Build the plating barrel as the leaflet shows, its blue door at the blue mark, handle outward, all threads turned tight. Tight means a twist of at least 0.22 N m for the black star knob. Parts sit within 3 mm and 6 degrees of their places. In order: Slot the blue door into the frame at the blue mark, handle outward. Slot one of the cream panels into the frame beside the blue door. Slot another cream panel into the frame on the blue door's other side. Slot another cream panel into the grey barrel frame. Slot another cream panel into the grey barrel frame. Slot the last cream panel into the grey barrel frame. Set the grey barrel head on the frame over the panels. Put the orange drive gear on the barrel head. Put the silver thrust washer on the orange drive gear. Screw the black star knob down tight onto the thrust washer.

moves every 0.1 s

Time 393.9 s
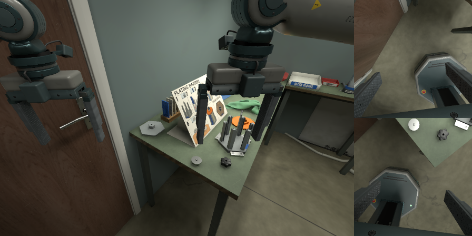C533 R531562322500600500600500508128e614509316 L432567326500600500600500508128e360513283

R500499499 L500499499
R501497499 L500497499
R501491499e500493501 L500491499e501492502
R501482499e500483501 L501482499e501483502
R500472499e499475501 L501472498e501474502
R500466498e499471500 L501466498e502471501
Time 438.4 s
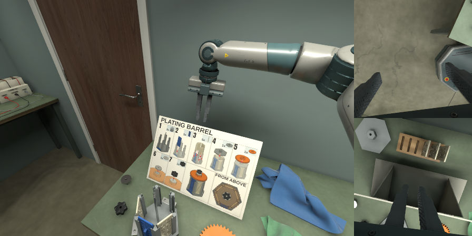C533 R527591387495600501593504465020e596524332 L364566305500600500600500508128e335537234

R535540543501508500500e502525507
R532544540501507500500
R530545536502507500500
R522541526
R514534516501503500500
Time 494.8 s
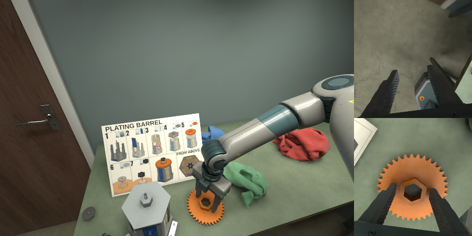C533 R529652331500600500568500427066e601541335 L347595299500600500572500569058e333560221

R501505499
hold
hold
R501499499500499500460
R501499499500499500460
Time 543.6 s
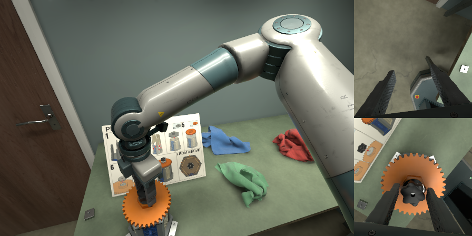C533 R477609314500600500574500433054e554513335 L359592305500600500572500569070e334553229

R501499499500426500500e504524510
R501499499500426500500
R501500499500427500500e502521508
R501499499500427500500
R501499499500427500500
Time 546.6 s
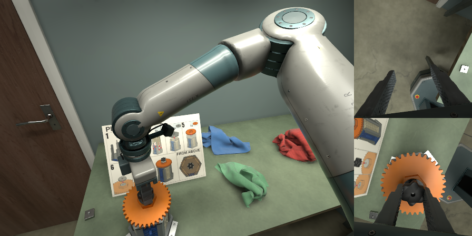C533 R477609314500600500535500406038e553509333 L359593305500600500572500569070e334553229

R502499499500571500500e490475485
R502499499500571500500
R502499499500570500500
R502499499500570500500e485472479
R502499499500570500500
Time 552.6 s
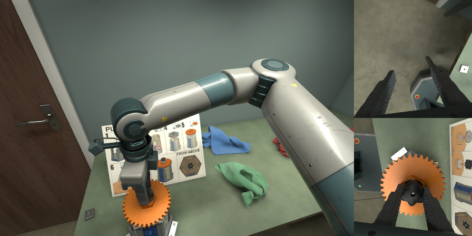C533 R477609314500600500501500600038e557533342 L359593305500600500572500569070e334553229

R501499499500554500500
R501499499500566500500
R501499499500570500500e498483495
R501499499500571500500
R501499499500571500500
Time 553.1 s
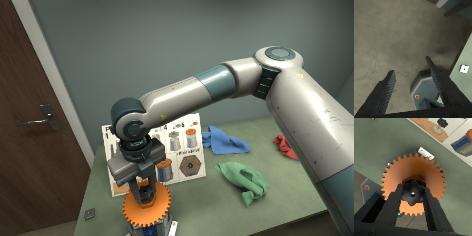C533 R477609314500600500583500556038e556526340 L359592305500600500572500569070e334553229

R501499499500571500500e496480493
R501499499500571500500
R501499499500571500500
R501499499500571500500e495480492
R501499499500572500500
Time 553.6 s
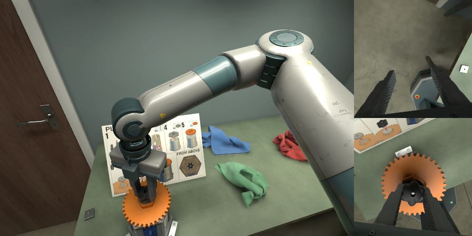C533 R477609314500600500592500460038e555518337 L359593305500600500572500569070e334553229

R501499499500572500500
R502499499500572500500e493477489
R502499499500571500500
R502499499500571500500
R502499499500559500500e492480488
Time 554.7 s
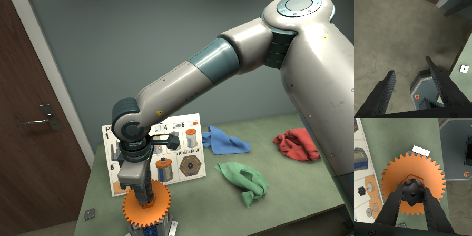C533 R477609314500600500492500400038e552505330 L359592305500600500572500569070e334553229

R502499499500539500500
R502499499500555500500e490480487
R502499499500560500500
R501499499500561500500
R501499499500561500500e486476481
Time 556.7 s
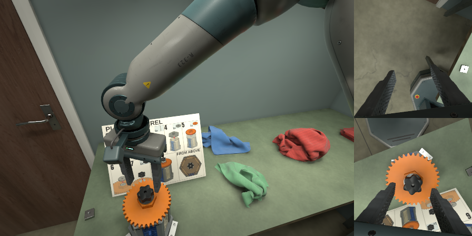C533 R477594314500600500403500525070e548480310 L359592305500600500572500569070e334553229

R501450499
R501459499e512488488
R501474499
hold
hold
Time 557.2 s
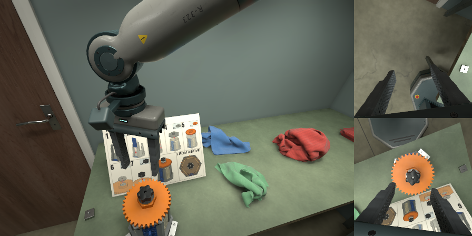C533 R477579314500600500403500525070e554475306 L359593305500600500572500569070e334553229

hold
hold
hold
hold
hold
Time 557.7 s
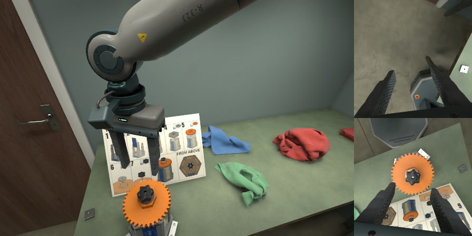C533 R477579314500600500403500525070e554475306 L359593305500600500572500569070e334553229

hold
hold
hold
hold
hold
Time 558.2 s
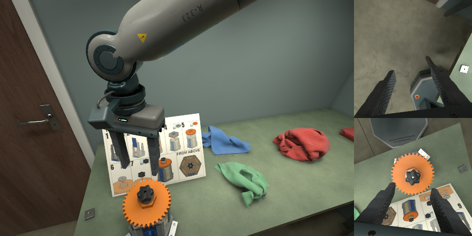C533 R477579314500600500403500525070e554475306 L359593305500600500572500569070e334553229

done
